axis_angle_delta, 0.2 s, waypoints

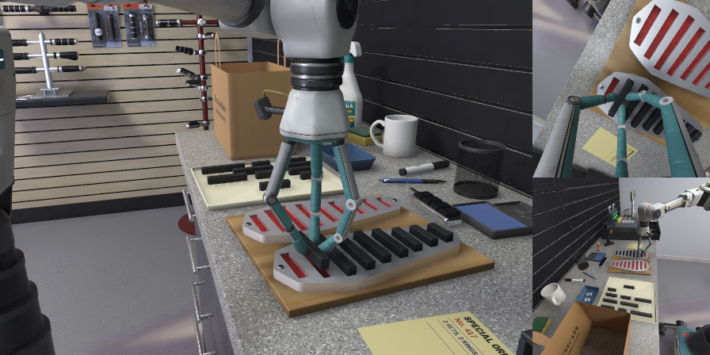R 563 -327 49, 0 0 -100, 98 20 0, 14, tips 0 -12 199, 12 8 199, -11 8 199. Base. Camera 433 -833 323, 13 94 -33, 99 -14 -1

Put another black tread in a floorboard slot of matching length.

position: 0.5 -0.3 -0.4; rotation: 0.48 0.00 -0.88 1.1; gripper: 0.0; thumb: 0.0 1.6 -0.5; index: -0.7 -1.2 -0.4; middle: 0.7 -1.1 -0.4
base: 0.0 0.0 0.0
